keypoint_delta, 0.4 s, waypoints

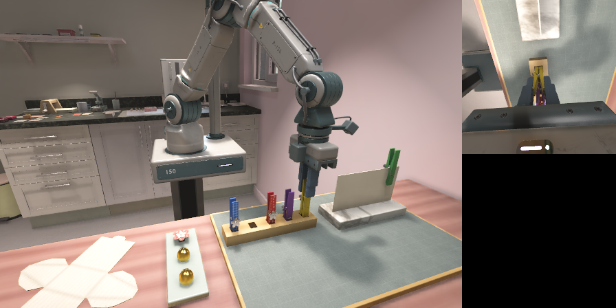R 175 253 464, 0 100 1, 28 1 -96, 17. Base. Camera 363, 0 33 94, 100 1 0

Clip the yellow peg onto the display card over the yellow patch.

R509407502502500496500500505 B500500500
